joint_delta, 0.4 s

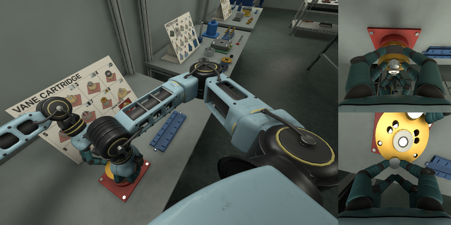R joints 82 26 -90 127 -98 91 -32, 301 -27 114, 0 0 -100, 68 -73 0, 17, tips 19 -16 130, 19 17 130, -19 6 130, -19 -4 131. L joints 81 24 -90 85 -70 88 -5, 410 27 105, -42 -20 -89, 43 -90 0, 33, tips 19 25 131, 19 -25 131, -19 -24 131, -19 25 131. Torso joints 679. Base. Camera 117 -45 575, 53 -38 -76, -58 -81 0

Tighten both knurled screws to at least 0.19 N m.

R501499500499500501502485t500523489i497464477m500467475r500534473 L477665510707433314891501t500500500i500500500m500500500 B500500500
